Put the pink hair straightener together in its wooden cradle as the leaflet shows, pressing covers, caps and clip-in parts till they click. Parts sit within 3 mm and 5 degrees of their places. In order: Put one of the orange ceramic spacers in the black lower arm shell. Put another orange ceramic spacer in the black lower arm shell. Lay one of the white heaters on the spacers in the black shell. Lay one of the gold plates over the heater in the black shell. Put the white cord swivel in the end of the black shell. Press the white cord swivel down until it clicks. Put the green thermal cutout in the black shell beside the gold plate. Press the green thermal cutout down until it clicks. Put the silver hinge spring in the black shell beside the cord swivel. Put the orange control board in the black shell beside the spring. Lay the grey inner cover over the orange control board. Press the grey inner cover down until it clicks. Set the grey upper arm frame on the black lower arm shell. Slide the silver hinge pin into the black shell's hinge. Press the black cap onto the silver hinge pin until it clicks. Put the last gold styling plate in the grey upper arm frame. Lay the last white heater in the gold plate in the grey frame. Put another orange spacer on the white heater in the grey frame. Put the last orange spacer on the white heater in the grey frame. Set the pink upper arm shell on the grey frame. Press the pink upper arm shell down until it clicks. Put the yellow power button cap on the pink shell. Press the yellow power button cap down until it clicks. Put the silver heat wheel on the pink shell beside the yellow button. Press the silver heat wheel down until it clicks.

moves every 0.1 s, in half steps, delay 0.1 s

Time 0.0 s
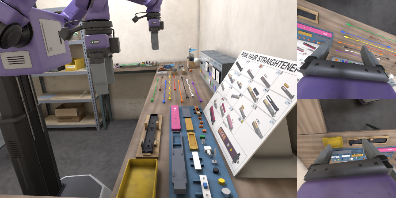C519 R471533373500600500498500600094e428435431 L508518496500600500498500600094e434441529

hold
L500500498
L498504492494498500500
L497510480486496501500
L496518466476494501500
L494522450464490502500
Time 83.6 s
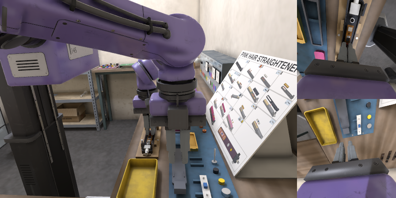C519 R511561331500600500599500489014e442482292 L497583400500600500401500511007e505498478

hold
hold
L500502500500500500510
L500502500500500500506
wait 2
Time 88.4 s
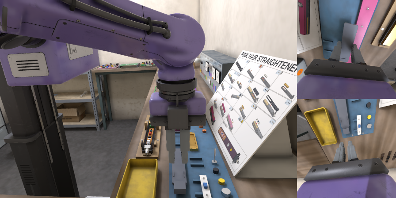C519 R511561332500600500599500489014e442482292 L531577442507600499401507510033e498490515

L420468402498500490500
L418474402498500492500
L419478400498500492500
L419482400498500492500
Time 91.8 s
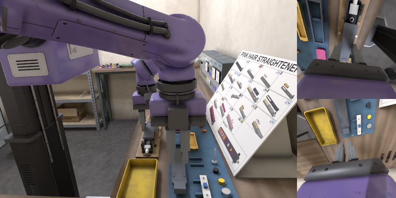C519 R511561331500600500599500489014e442482292 L497580400501600499401501511033e505497479

L500516500
L500512500
hold
hold
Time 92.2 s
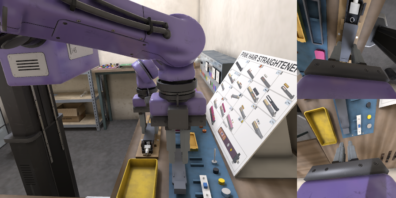C519 R511561331500600500599500489014e442482292 L497582400500600500401500511033e505499479

hold
L500502500500500500510
L500502500500500500505
hold
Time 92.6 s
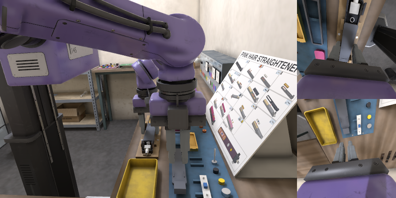C519 R511561331500600500599500489014e442481292 L497583400500600500401500511042e505499479

hold
L500492500
L500478500
L500474500
L500480500
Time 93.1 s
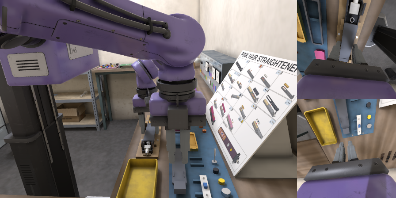C519 R511561331500600500599500489014e442482292 L497582400500600500401500511038e505498479

hold
hold
hold
L500500500500500500462
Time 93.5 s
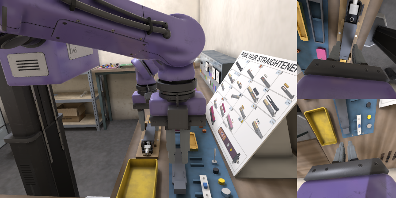C519 R511561331500600500599500489014e442482292 L497579400500600500401500511038e505497479

hold
hold
hold
L500504502
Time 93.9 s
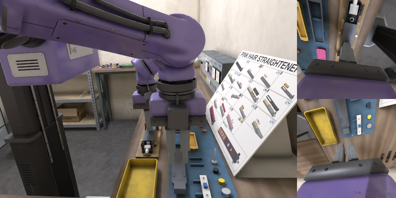C519 R511561331500600500599500489014e442482292 L497579400500600500401500511000e505497479

L500512502
L500518502
L498522500
L498522500
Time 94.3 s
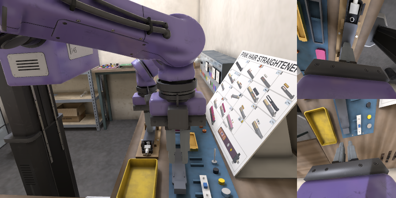C519 R511561331500600500599500489014e442482292 L497581400500600500401500511000e505498479

L500528500
L500528500
hold
L500528500
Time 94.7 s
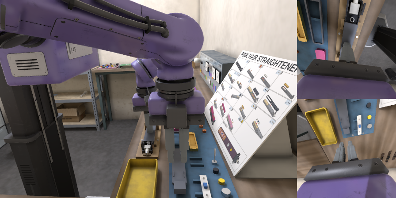C519 R511561332500600500599500489014e442481292 L497581400501600499401501511000e505498479

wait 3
L500522500
L500510500
L500504500
L500502500
